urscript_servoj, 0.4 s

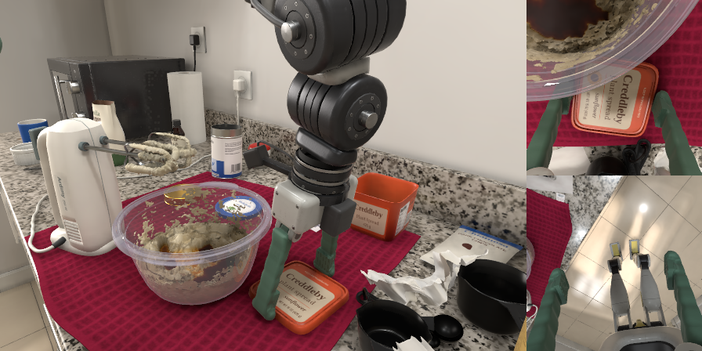R joints 164 -4 -106 97 -62 46 -165, 430 46 332, 0 0 -100, 0 -100 0, 124. L joints -50 146 49 90 -67 14 99, 557 383 22, -12 12 -98, 69 72 0, 104. Torso joints 486. Camera 541 8 327, -7 93 -37, 100 7 -1
servoj([2.8606, -0.0673, -1.8580, 1.6849, -1.0902, 0.8053, -2.8810]) # right
rq_move(0) # right
servoj([-0.8772, 2.5555, 0.8467, 1.5658, -1.1714, 0.2476, 1.7332]) # left
rq_move(41) # left
set_torso([0.486])

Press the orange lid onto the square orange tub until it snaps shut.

servoj([2.8600, -0.0670, -1.8594, 1.6838, -1.0899, 0.8054, -2.8827]) # right
servoj([-0.8414, 2.5385, 0.8406, 1.5752, -1.1906, 0.2672, 1.7154]) # left
rq_move(61) # left
